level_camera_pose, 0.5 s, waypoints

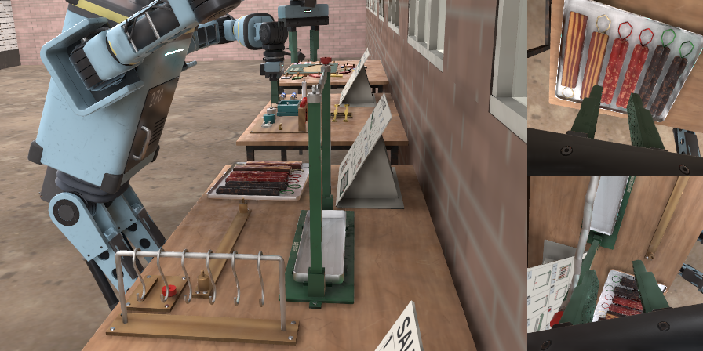R 92 131 1407, 0 100 0, -93 0 -36, 40. L 27 302 1861, 0 100 1, -15 1 -99, 30. Base. Camera 576, -1 29 96, 100 4 0
R523533602500600500407500464040 L507575715500600501485501401030 B500500500

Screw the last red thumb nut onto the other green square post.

R496557570500600500439500421040 L507576715500600501485501401030
